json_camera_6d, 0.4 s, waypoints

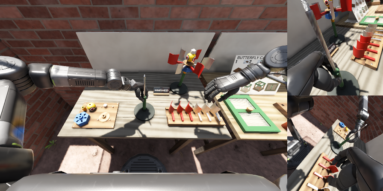R 336 20 452, 0 65 76, -100 -1 1, 34, tips 15 22 124, 21 72 125, 4 71 125, -12 72 122, -28 74 109. L 2 17 579, 32 78 54, -61 61 -51, 14, tips 16 -32 124, 21 -62 126, 4 -61 126, -12 -54 122, -28 -56 110. Base. Head 0 50. Camera 612, 0 -64 -77
{"right": {"position": [0.336, 0.020, 0.452], "rotation": [-0.014, 0.764, -0.646, -1.000, -0.008, 0.013], "gripper": 0.034, "thumb": [0.015, 0.022, 0.124], "index": [0.021, 0.072, 0.125], "middle": [0.004, 0.071, 0.125], "ring": [-0.012, 0.072, 0.122], "little": [-0.028, 0.074, 0.109]}, "left": {"position": [0.002, 0.017, 0.579], "rotation": [0.729, 0.164, -0.665, -0.605, 0.607, -0.514], "gripper": 0.014, "thumb": [0.016, -0.032, 0.124], "index": [0.021, -0.062, 0.126], "middle": [0.004, -0.061, 0.126], "ring": [-0.012, -0.054, 0.122], "little": [-0.028, -0.056, 0.110]}, "base": [0.000, 0.000, 0.000], "head": [0.000, 0.871]}

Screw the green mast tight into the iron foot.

{"right": {"position": [0.335, 0.019, 0.452], "rotation": [-0.014, 0.764, -0.645, -1.000, -0.007, 0.013], "gripper": 0.034, "thumb": [0.015, 0.022, 0.124], "index": [0.021, 0.071, 0.126], "middle": [0.004, 0.071, 0.125], "ring": [-0.012, 0.073, 0.122], "little": [-0.027, 0.074, 0.109]}, "left": {"position": [0.003, 0.015, 0.581], "rotation": [0.424, 0.366, -0.828, -0.888, 0.347, -0.302], "gripper": 0.000, "thumb": [0.017, -0.049, 0.119], "index": [0.020, -0.049, 0.122], "middle": [0.004, -0.055, 0.123], "ring": [-0.012, -0.054, 0.122], "little": [-0.028, -0.056, 0.110]}, "base": [0.000, 0.000, 0.000], "head": [0.000, 0.870]}
